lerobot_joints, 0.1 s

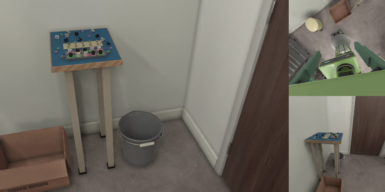R joints 8 0 147 0 34 -1, 391 -44 1288, 0 0 -100, -12 -99 0, 104. Torso joints 816. Camera -544 -652 1401, 80 -14 -58, -15 -99 4
{"j1.pos": 7.6, "j2.pos": -0.4, "j3.pos": 146.7, "j4.pos": 0.0, "j5.pos": 34.0, "j6.pos": -0.6, "grip.pos": 100, "t1.pos": 815.6}

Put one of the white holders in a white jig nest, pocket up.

{"j1.pos": 7.6, "j2.pos": -0.4, "j3.pos": 146.7, "j4.pos": -0.1, "j5.pos": 34.0, "j6.pos": -0.5, "grip.pos": 100, "t1.pos": 815.6}
